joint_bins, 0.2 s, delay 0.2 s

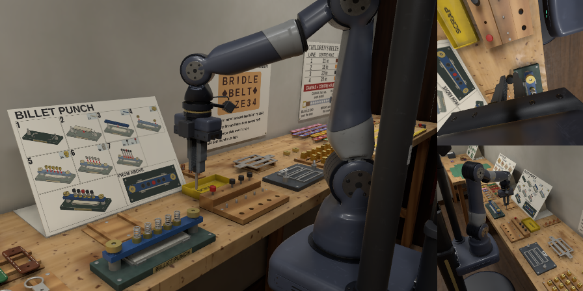R joints -35 12 98 0 70 -55, 350 204 144, 0 0 -100, -100 -1 0, 15. Torso joints 451. Base. Camera -239 779 413, 65 -72 -26, -74 -68 3

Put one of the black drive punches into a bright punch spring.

108 139 112 128 133 148 0 128 128 128 128
